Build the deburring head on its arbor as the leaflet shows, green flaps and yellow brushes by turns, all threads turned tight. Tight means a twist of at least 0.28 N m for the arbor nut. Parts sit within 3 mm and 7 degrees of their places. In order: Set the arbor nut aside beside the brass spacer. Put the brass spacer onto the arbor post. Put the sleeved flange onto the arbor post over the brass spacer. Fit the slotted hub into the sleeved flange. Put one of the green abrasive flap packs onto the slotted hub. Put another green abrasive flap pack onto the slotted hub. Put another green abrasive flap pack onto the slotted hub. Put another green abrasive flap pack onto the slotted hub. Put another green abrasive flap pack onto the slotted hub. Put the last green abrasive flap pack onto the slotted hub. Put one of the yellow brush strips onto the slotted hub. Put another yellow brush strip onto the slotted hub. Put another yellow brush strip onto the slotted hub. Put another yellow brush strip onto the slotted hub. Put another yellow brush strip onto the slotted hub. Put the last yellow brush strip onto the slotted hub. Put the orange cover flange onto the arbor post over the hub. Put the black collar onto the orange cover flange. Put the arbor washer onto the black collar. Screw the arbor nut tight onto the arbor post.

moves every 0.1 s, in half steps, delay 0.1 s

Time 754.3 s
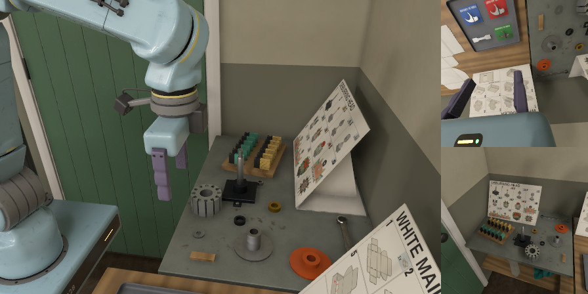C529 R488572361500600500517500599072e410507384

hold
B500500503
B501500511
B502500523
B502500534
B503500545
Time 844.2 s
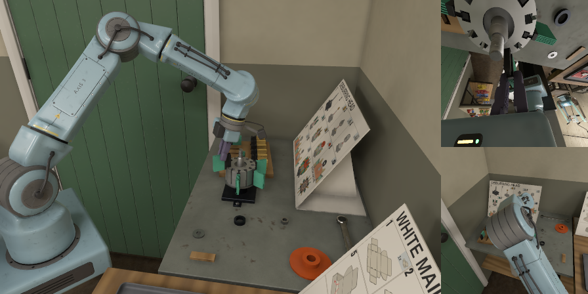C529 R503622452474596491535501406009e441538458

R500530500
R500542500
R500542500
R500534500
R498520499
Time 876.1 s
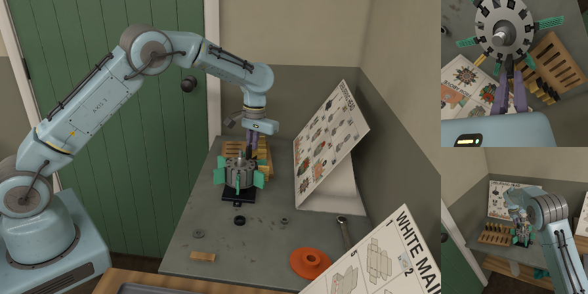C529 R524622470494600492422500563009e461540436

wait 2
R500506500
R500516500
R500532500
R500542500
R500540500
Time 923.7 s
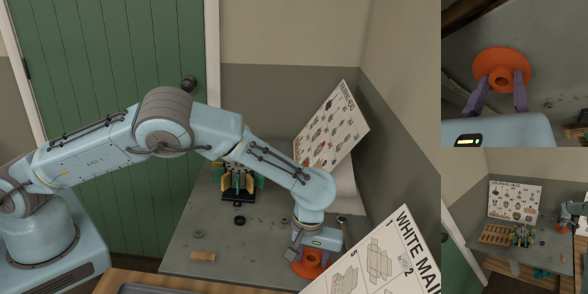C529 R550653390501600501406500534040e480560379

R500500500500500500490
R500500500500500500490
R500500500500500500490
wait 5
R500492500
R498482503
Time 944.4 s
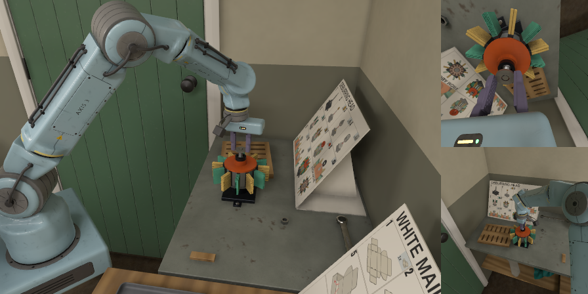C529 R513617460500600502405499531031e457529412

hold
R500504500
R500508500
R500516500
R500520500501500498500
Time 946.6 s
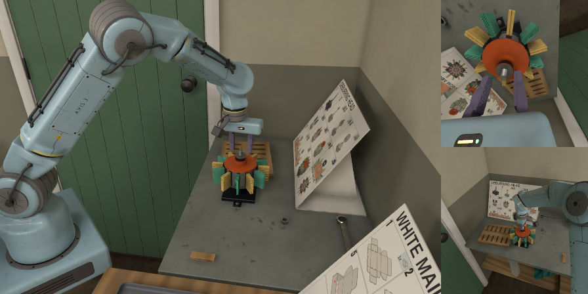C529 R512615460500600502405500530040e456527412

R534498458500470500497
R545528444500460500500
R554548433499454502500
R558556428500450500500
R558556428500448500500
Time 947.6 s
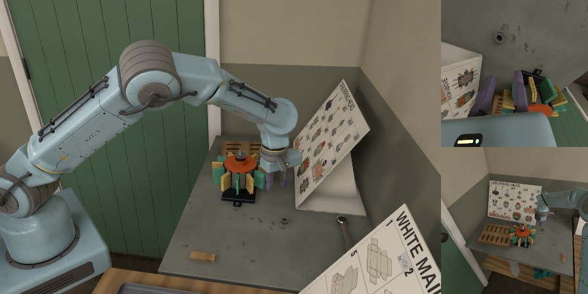C529 R537633428500600502411501455033e473545392

R519564475501480498500
R510558487
R502544497
R500526500
hold
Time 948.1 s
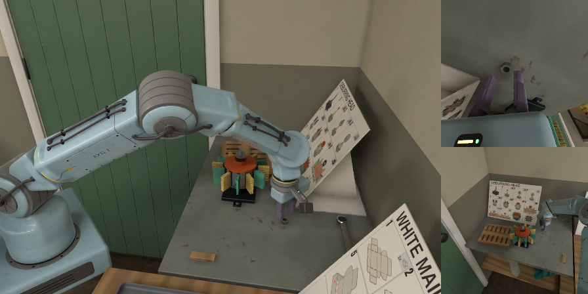C529 R542648421500600502419502441033e480556388

R499502502
hold
hold
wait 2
R502506501
R503510502500500500497
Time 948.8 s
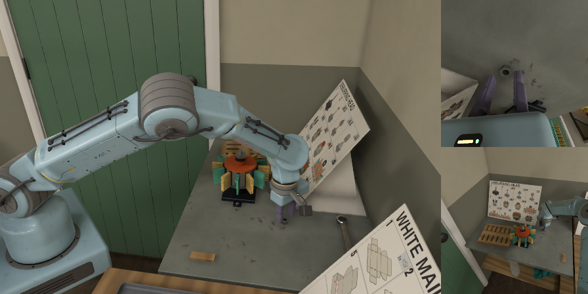C529 R542650421501600502419502441033e480556388

R505518504
R506520502500500500497
R504516501
R502508501
hold
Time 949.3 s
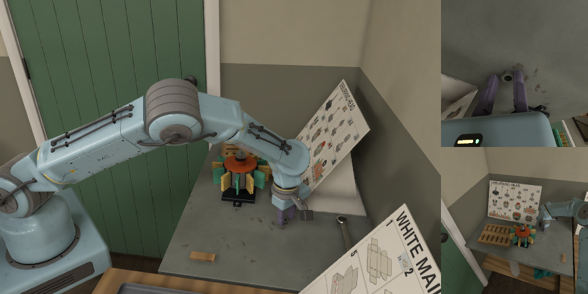C529 R543654422501600502419502441029e482559389

hold
R500500500500500500471
hold
hold
hold
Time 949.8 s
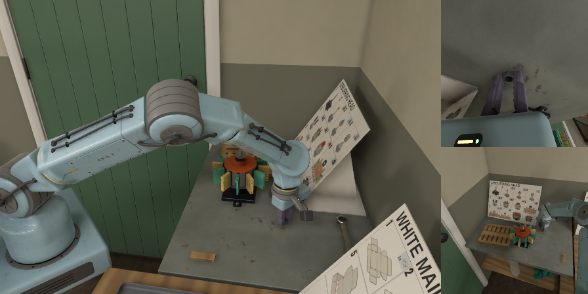C529 R543654422501600502419502441019e482559389

hold
hold
hold
hold
R500492500
R500482500
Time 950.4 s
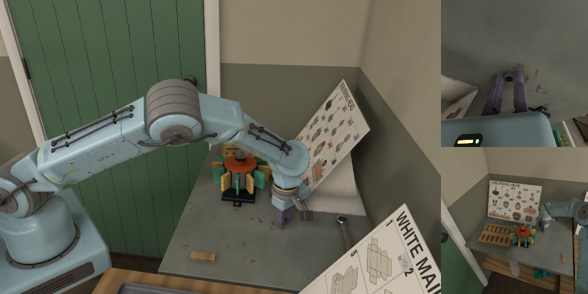C529 R543654422501600502419502441018e482559389

R498460503500496500500
R494440508500492500500
R482428524500482500500
R470426540500468500500
R456428554499456502500
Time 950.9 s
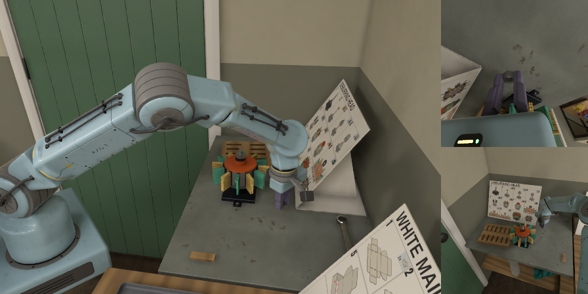C529 R540640426501600502426502433018e478552390

R450428562499450502500e469456514
R449430567500448500500
R447430565500448500500
R447432565500448500500
R449434567500448500500
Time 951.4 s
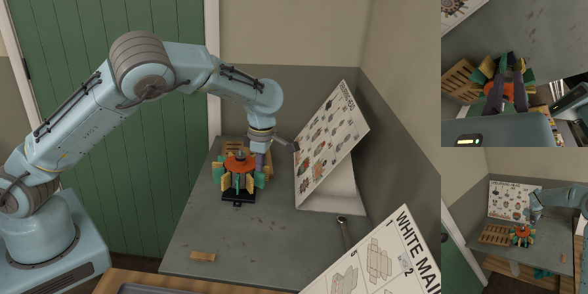C529 R527621443501600502464502407018e469539394

R454446560500452503500
R461464551500460503500
R474494533500474500500
R485518516500488500500
R495522506500496500500
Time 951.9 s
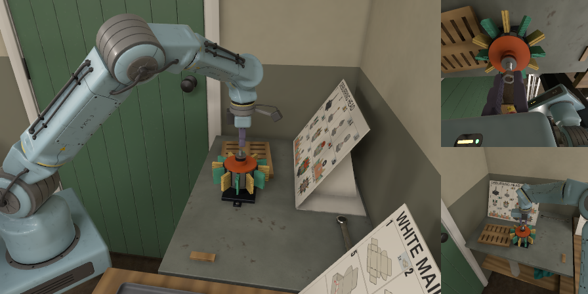C529 R517612456501600502499502400018e463533399

R500512503
R500504500
hold
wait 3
R500502500
R500504500502498501500
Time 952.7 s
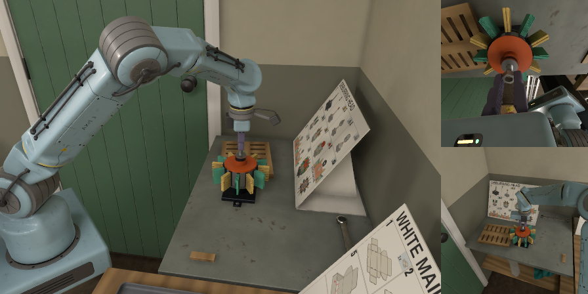C529 R516614456500600502500502400018e464534399

R500508500
R500510500
R500510500
R500506500
hold
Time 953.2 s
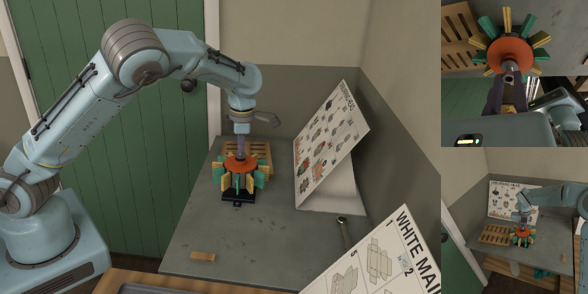C529 R516616456500600502501502400018e465535399

hold
R500502500
R500504500
R500508500
R500510500
R500508500
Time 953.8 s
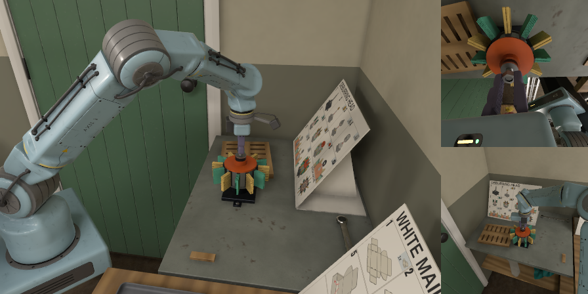C529 R516617456500600502501502400018e466536399

hold
R500502500
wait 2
R497502500500526500500e500500500
R494502501500556500500
R493502502500580500500
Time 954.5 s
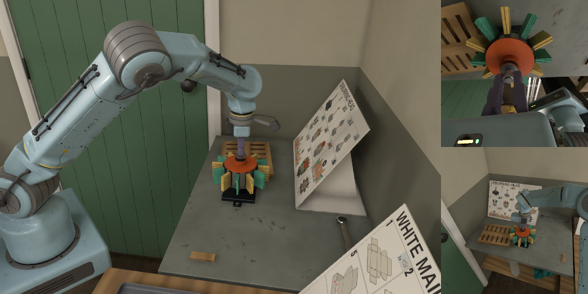C529 R516618456500600502494502400018e466536399

R493502502500594500500
R494502505500602500500
R495502506500602500500
R497502508500604500500
R497502508500606500500
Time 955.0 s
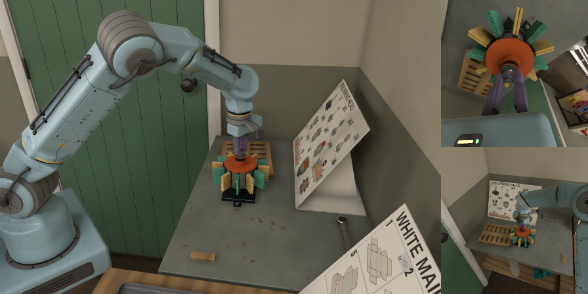C529 R515618457500600502420502439018e462532405

R498502509500606500500
R501502508500608500500e489494527
R503502510500610500500
R504502508500610500500
R507502508500612500500
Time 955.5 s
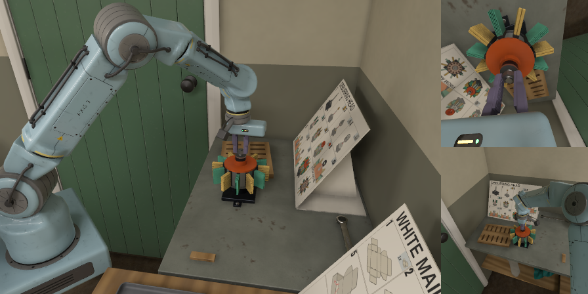C529 R514619459501600502406500535018e458529413

R508502506500612500500
R509502505500612500500
R510502503500614500500
R509502502500612500500
R510502500500616500500e493502525
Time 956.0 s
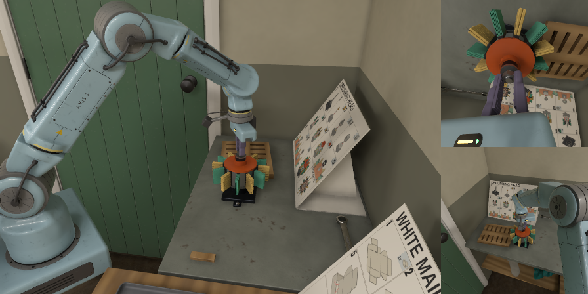C529 R516619461501600501484499599018e455529422

R510502497500618500500
R509502495500618500500
R508502493500618500500
R506502492500618500500
R505502491500620500500
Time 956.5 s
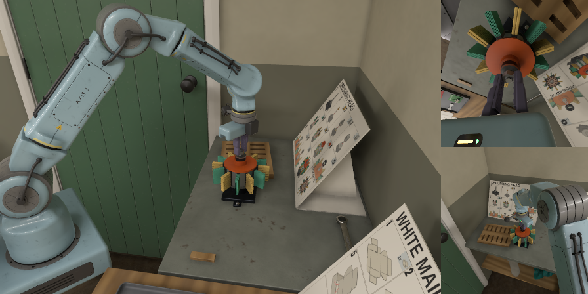C529 R518619460500600500580500560018e452529430

R502502491500618500500
R499502492500618500500
R497502490500618500500e486502525
R496502492500620500500e486502525
R493502492500620500500
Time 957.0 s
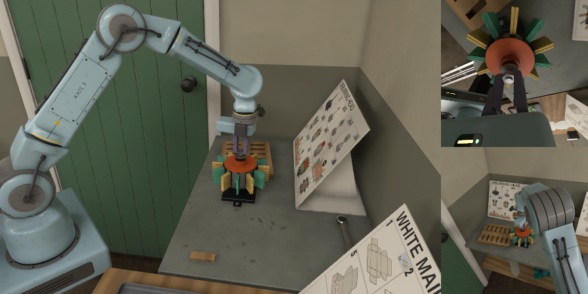C529 R518620457499600501589501455018e449530437

R492502494500618500500
R492502497500610500500
R491504498500598500500
R493504500500588500500e483514542
R494504498499572502500e478528564
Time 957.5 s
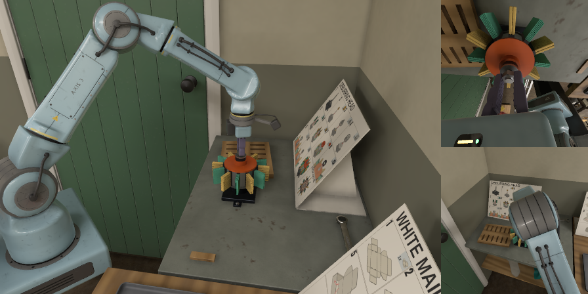C529 R517620456500600501505501400018e444531446

R496504499499556502500e476544580
R496504499499548502500e477558589
R496504499499546502500e480570588
R496504499498548499500e485584589
R496504499497552500500e490604588
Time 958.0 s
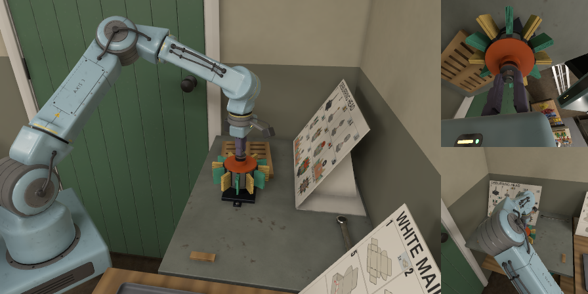C529 R515620456499600501451500413018e438543466

R497504500497552500500e499620583
R497504500498534499500e501588554
R500504500498514499500
hold
hold
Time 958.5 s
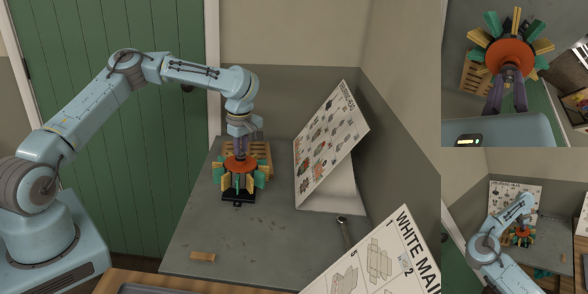C529 R515621456499600500424500435018e437564482

R500504500500498500511
hold
hold
R500502500
hold
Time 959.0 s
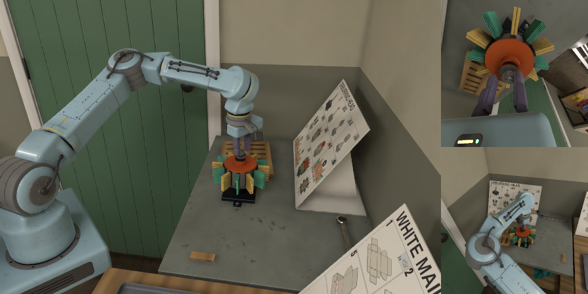C529 R515621456499600500424500435029e437564482

R498500499500494500500e500506503
R495498496497488500500e499508504
R496498495497474500500e499504502
R502500494500456500500
R508500493500428500500
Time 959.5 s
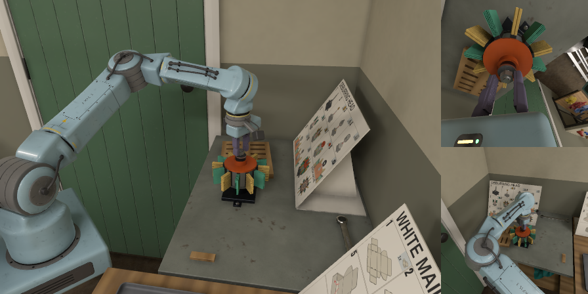C529 R514621455499600499431499427029e437565483

R509498495500402500500
R511498496500394500500
R514500498500398500500
R513500503500396500500
R512498504500392500500
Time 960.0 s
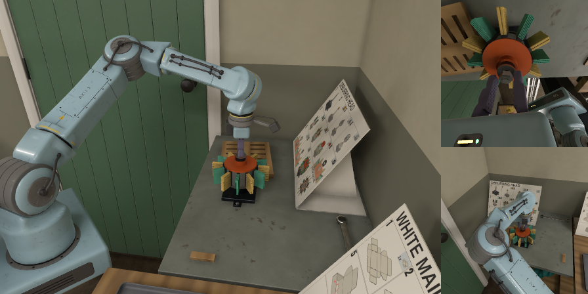C529 R517621454500600499509499400029e438553475

R511498506502388501500
R511500509502386501500
R509500512500386500500
R505498514500386500500
R502498514500386500500
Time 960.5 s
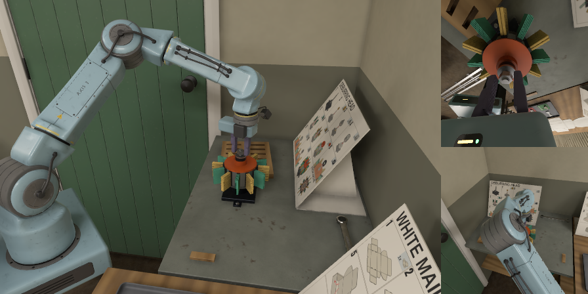C529 R520620456500600500591500458029e442542463

R500500513500386500500
R497500513500386500500
R493498512500386500500
R490498510500386500500
R488500509500388500500
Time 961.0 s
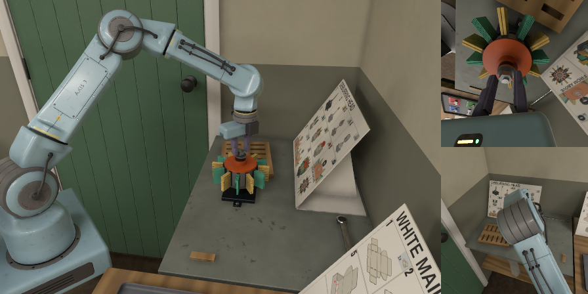C529 R519620460500600500580500560029e444535452

R488502506500386500500
R488500503500386500500
R487498500500386500500
R487498497500386500500
R488500493500386500500
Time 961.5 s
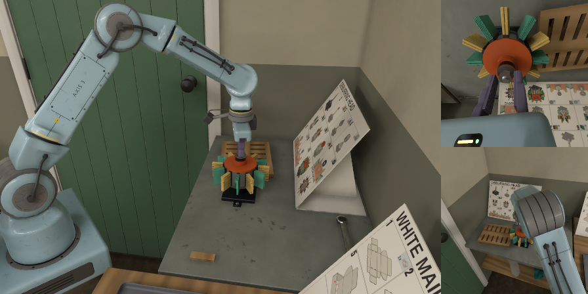C529 R516620462500600501486499599029e446530441

R489500491500386500500
R490500490500386500500e506488469
R493500490500386500500
R495500486500386500500
R499500484500386500500
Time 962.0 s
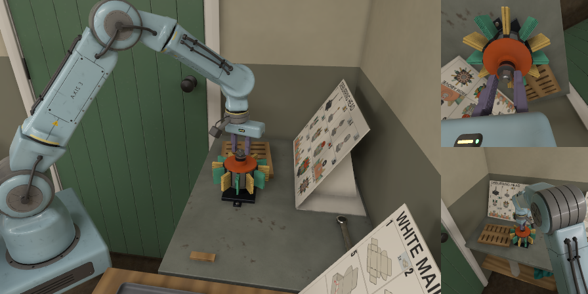C529 R513619460500600501406500535029e448526432

R503500487500388500500
R504500488500390500500
R507500488500392500500
R509500489501390498500
R510500493502390501500
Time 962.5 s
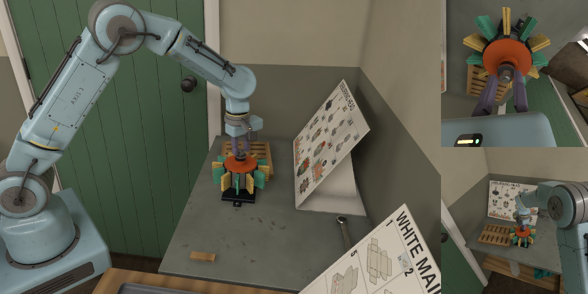C529 R514619456500600501423500437029e452526422

R512500494500392500500
R512500497500400500497
R509500502500416500500
R506502505500440500496e519514475
R504502505500470500500e517512478
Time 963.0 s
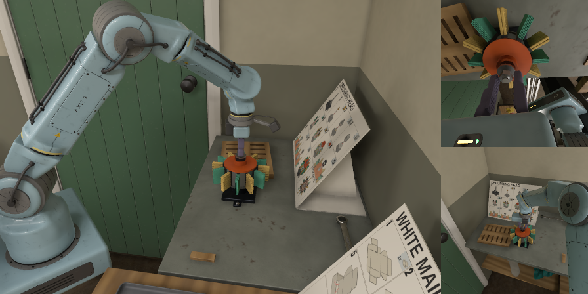C529 R516619455500600501506501400026e457528414

R500500503500492500477
hold
R500500500
hold
hold
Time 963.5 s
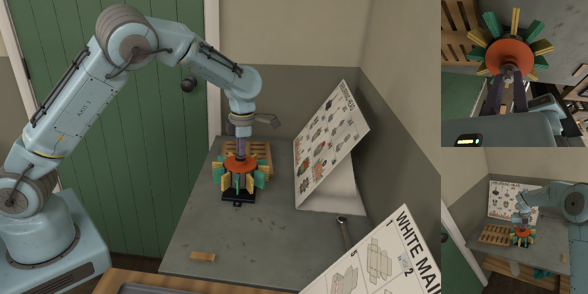C529 R517619456501600502519501402018e459530412

hold
hold
hold
R498500499500528500500
R496500499500556500500
R494500501500582500500
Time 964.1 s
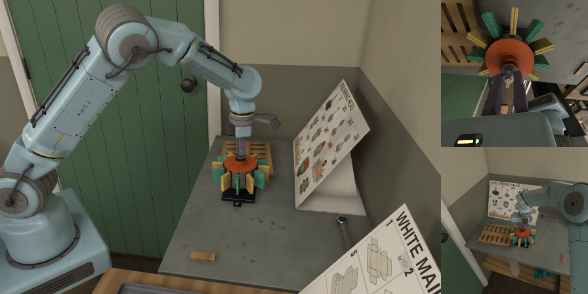C529 R517619456501600502511501401018e458530412

R492500501502600501500
R492500504500606500500
R494500505500608500500
R494500508500610500500
R495500509500610500500
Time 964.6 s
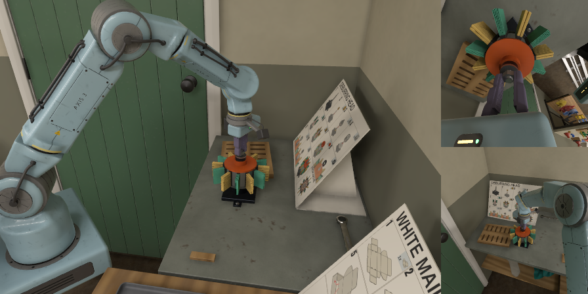C529 R515619457500600501430501429018e454527419

R498500509500610500500
R498500509500612500500
R500500510500612500500
R503500510500614500500
R505500509500616500500
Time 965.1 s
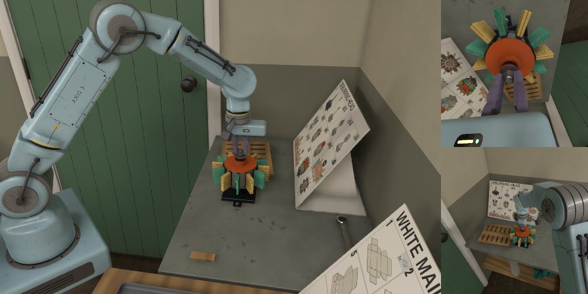C529 R514619459500600501403500525018e450527427

R507500508500616500500
R508500506500614500500
R509500505500614500500
R509500502500614500500
R510500500500614500500
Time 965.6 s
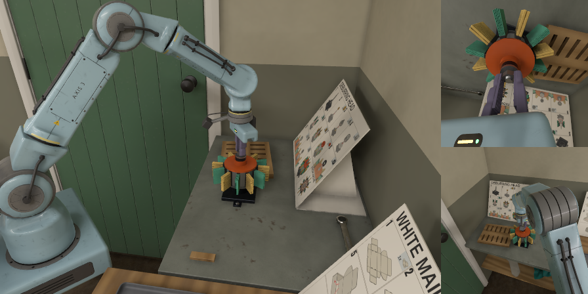C529 R516620460500600501477499597018e448529437

R508500499500614500500
R508500496500614500500
R506500495500616500500
R506500492500614500500
R503500492500614500500
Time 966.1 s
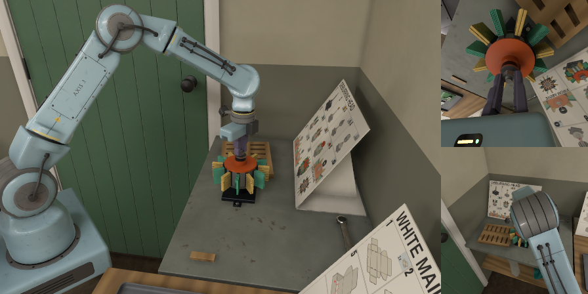C529 R518620460500600500574500567018e445532446

R502500491500616500500e487520543
R502500491500614500500
R499500492500614500500
R496500492500614500500
R495500494500614500500
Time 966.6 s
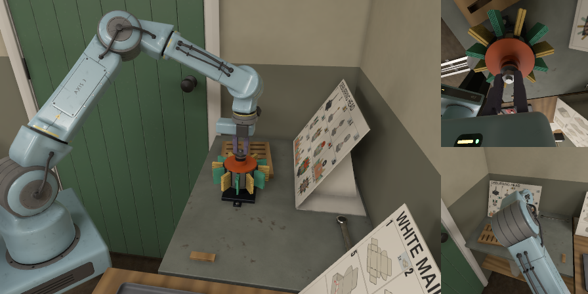C529 R519620457500600500594500467018e442537457

R492500494500612500500
R491500495500612500500
R490500497500614500500
R490500500500614500500
R490500500500614500500
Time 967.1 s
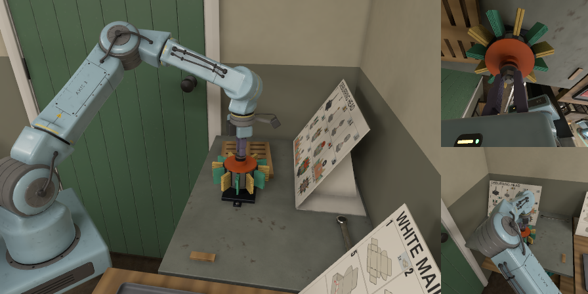C529 R517621456500600500516500401018e439546468

R490502503500614500500
R492502504500598500500e495568549
R495502504499578502500e498584552
R496502502500548500500e503566535
R499502502500520500500
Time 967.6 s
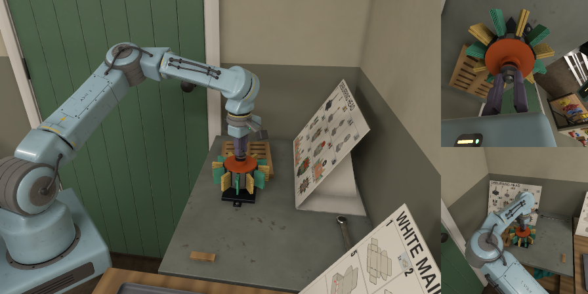C529 R515621456499600500430499429018e437562481

hold
hold
R500502500500498500511
hold
R500500500
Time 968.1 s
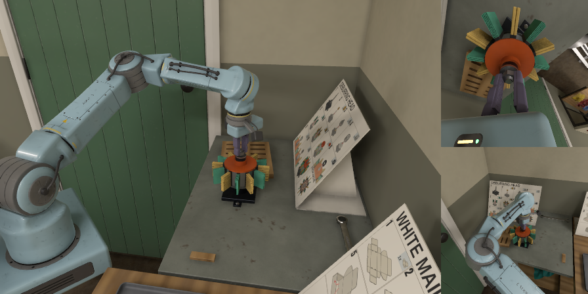C529 R515621456499600500424499436021e437566483

hold
R500500500500498500500
R497500498500494500500e498504503
R495498496500484500500e499508504
R498498496500468500500e502502501
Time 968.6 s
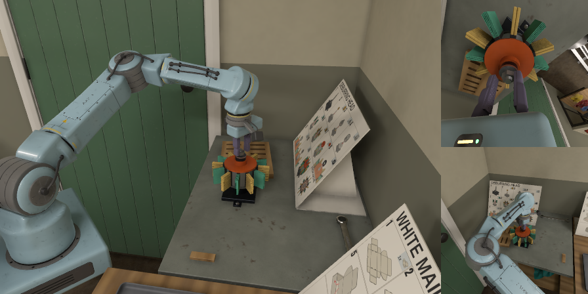C529 R514621455499600500425499434029e437566483

R502500494500448500500
R508500493500420500500
R512500494500400500500
R512500497500396500500e508440456
R514500498500398500500
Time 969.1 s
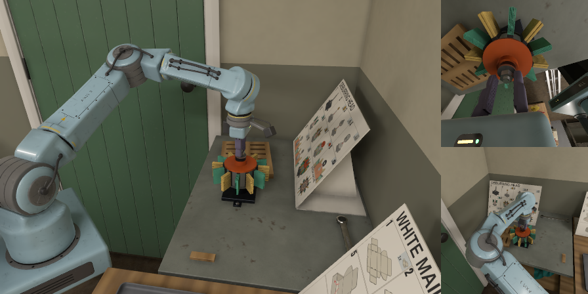C529 R515621454499600500475499403029e438559479

R513498503500394500500
R514498505500388500500
R510498507500388500500
R508498509500386500500
R506500512500386500500
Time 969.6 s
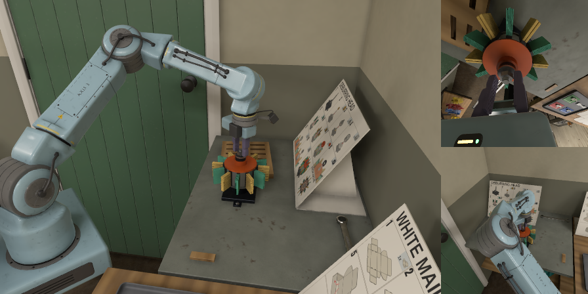C529 R519621455500600500569500428029e440546467

R506500512500388500500
R502500514500386500500
R499498514502386501500
R495498514500388500500
R494500511500386500500
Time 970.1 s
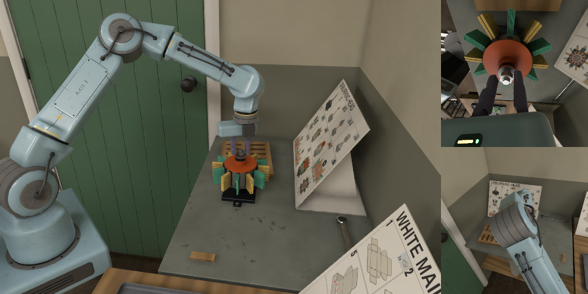C529 R520620459500600500596500527029e443537456

R490500510500386500500e506480469
R490500507500386500500
R485500506500386500500
R488500503500386500500
R487500497500388500500
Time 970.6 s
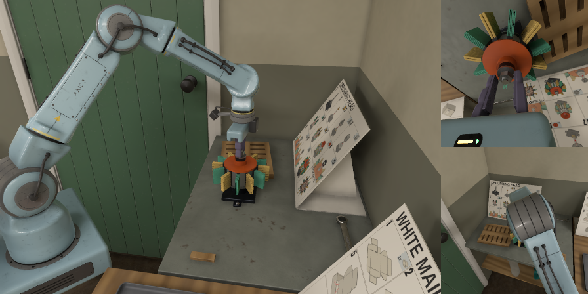C529 R517620462500600501522499597029e445532446

R485500496500386500500
R488500493500386500500
R490500493500386500500
R493500490500386500500
R494498488501386498500
